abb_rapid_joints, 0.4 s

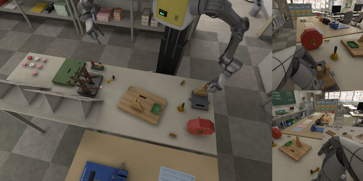R joints 74 101 -93 122 142 -28 -15, 474 -340 328, -24 52 -82, 91 42 0, 51, tips 11 5 134, 16 97 135, 7 47 80, -11 43 71. L joints -51 34 17 131 59 -38 23, 256 463 120, 21 -48 -85, -91 -41 1, 17, tips 15 -27 134, 17 -73 135, 7 -47 80, -11 -44 72. Torso joints 876. Camera 1058 410 1039, -44 -32 -84, -60 80 0
T_ROB_R: MoveAbsJ [74.5,101.2,-93.3,122.3,141.6,-27.5,-14.7], vmax, fine, tool0;
T_ROB_R: g_MoveTo 50.7;
T_ROB_R: Set_thumb [11.1,4.9,134.0];
T_ROB_R: Set_index [16.2,96.6,135.4];
T_ROB_R: Set_middle [6.9,47.0,80.4];
T_ROB_R: Set_ring [-10.7,43.5,70.9];
T_ROB_L: MoveAbsJ [-51.1,34.5,17.1,130.5,58.6,-38.0,23.0], vmax, fine, tool0;
T_ROB_L: g_MoveTo 16.5;
T_ROB_L: Set_thumb [14.8,-27.5,134.1];
T_ROB_L: Set_index [16.8,-73.4,135.0];
T_ROB_L: Set_middle [7.1,-47.0,80.3];
T_ROB_L: Set_ring [-10.7,-43.5,71.7];
Set_torso [876.0];

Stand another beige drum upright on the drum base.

T_ROB_R: MoveAbsJ [74.4,101.2,-93.3,122.3,141.7,-27.6,-14.8], vmax, fine, tool0;
T_ROB_R: g_MoveTo 50.6;
T_ROB_R: Set_thumb [10.6,5.2,134.0];
T_ROB_R: Set_index [16.3,96.9,135.4];
T_ROB_R: Set_middle [6.9,47.2,79.8];
T_ROB_R: Set_ring [-10.7,43.5,71.0];
T_ROB_L: MoveAbsJ [-49.7,32.9,15.2,129.6,56.0,-38.0,23.0], vmax, fine, tool0;
T_ROB_L: g_MoveTo 14.1;
T_ROB_L: Set_thumb [14.8,-28.9,134.6];
T_ROB_L: Set_index [16.2,-72.6,135.5];
T_ROB_L: Set_middle [6.1,-47.0,80.1];
T_ROB_L: Set_ring [-10.7,-43.6,70.9];
